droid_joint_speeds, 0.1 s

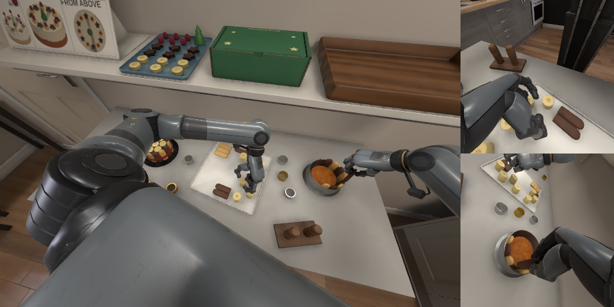R joints 35 66 -41 107 85 -59 -48, 573 -233 145, 20 -14 -97, 17 98 -11, 8, tips 17 33 124, 25 58 125, 6 58 125, -13 40 64. L joints 41 52 -60 115 94 -88 -37, 350 121 84, -33 39 -86, 39 89 25, 19, tips 17 -22 107, 26 -70 109, 6 -43 75, -13 -40 67. Torso joints 736. Base. Head 30 56. Camera 112 35 659, 48 28 -83, 50 -87 0

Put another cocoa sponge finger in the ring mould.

[-0.01, 0.00, 0.01, 0.00, 0.01, 0.00, -0.01, 1.00, 0.000, 0.000, 0.000, 0.000, 0.000, 0.000, 0.000, 0.000, 0.000, 0.000, 0.000, 0.000, -0.29, 0.33, 0.06, 0.38, -0.05, 0.13, -1.40, 0.81, 0.000, 0.000, 0.000, 0.000, 0.000, 0.000, 0.000, 0.000, 0.000, 0.000, 0.000, 0.000, 0.000, 0.000, 0.000, 0.00, 0.00, 0.00]
